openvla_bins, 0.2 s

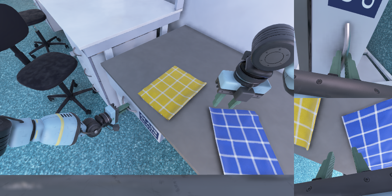R 256 19 435, 0 58 81, 99 14 -10, 40. L -110 45 714, 68 -42 60, -19 69 69, 10. Base. Head 0 54. Camera 1266, 0 -58 -81

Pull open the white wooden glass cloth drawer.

128 128 128 128 128 128 94 124 130 126 128 128 128 1 128 128 128 128 128
